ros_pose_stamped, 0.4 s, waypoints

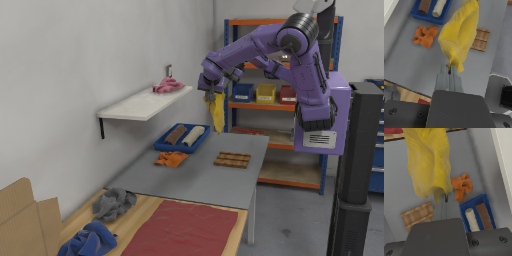R 462 -127 410, 50 29 -81, 86 -18 47, 2. L 466 60 419, 25 -63 -74, -97 -16 -19, 3. Base. Camera 148 1323 732, 28 -90 -32, -96 -29 -3
right_pose: {position: {x: 0.4623, y: -0.1268, z: 0.4104}, orientation: {x: 0.707, y: 0.637, z: 0.299, w: 0.064}}
right_gripper: {position: 0.0023}
left_pose: {position: {x: 0.4659, y: 0.0601, z: 0.4185}, orientation: {x: 0.688, y: -0.629, z: 0.327, w: 0.158}}
left_gripper: {position: 0.0025}
base: {forward: 0.0000, left: 0.0000, turn_left: 0.000}

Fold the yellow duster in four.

right_pose: {position: {x: 0.4628, y: -0.1255, z: 0.4104}, orientation: {x: 0.708, y: 0.636, z: 0.299, w: 0.063}}
right_gripper: {position: 0.0031}
left_pose: {position: {x: 0.4666, y: 0.0621, z: 0.4178}, orientation: {x: 0.689, y: -0.628, z: 0.326, w: 0.157}}
left_gripper: {position: 0.0033}
base: {forward: 0.0003, left: 0.0000, turn_left: 0.000}
